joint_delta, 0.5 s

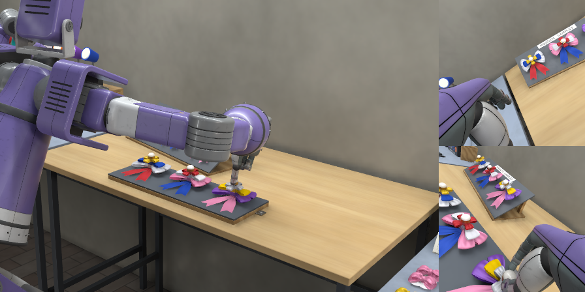R joints 96 87 -76 109 106 -46 -13, 459 -325 79, -10 18 -98, 87 49 0, 6, tips 15 33 124, 15 63 125, 7 45 64, -10 42 58. L joints 27 72 43 129 80 -99 26, 388 381 249, 0 0 -100, -100 0 0, 96, tips 15 12 123, 21 -106 124, 4 -106 125, -13 -107 122. Torso joints 366. Base. Camera -797 -1233 690, 75 58 -32, 62 -79 3

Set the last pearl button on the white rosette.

R500500500500500500500505t500496500i500503500m500500500r500499501 B500500500
